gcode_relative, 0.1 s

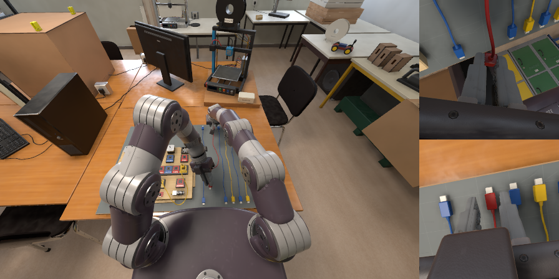R 698 -52 60, 45 0 -89, 0 -100 0, 28. L 283 -9 105, -50 -30 -81, -24 -86 46, 14. Base. Camera 19 -3 762, 62 -2 -79, -3 -100 0

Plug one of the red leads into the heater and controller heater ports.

T1 G91 G1 X-0.1 Y0.0 Z-1.3 A0.0 B-0.9 C0.0 S28.1
T2 G91 G1 X0.0 Y0.0 Z0.0 A0.0 B0.0 C0.0 S0.0
